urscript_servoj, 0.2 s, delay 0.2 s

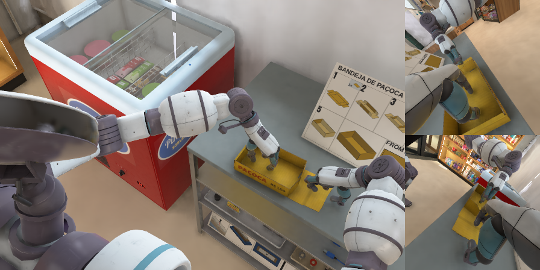R joints 57 41 -22 72 88 -88 -82, 721 -377 16, 1 9 -100, 6 99 9, 26, tips 24 26 133, 25 90 135, 8 54 93. L joints 77 12 -61 70 78 -69 -51, 737 -146 22, 0 0 -100, 8 100 0, 25, tips 22 -26 153, 22 -89 154, 9 -54 92. Torso joints 468. Base. Camera 7 -383 1122, 52 34 -78, 50 -86 -4
servoj([0.9928, 0.7189, -0.3902, 1.2506, 1.5348, -1.5358, -1.4319]) # right
rq_move(200) # right
set_thumb([0.024, 0.026, 0.133]) # right
set_index([0.025, 0.090, 0.135]) # right
set_middle([0.008, 0.054, 0.093]) # right
servoj([1.3496, 0.2032, -1.0710, 1.2278, 1.3535, -1.2020, -0.8875]) # left
rq_move(201) # left
set_thumb([0.022, -0.026, 0.153]) # left
set_index([0.022, -0.089, 0.154]) # left
set_middle([0.009, -0.054, 0.092]) # left
set_torso([0.468])
set_base([0.000, 0.000, 0.0000])

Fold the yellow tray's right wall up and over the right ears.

servoj([0.9953, 0.7165, -0.3928, 1.2482, 1.5292, -1.5322, -1.4313]) # right
rq_move(199) # right
set_middle([0.008, 0.054, 0.092]) # right
servoj([1.3454, 0.2002, -1.0744, 1.2153, 1.3512, -1.1982, -0.8955]) # left
rq_move(212) # left
set_thumb([0.022, -0.032, 0.152]) # left
set_index([0.023, -0.085, 0.154]) # left
set_middle([0.009, -0.054, 0.090]) # left
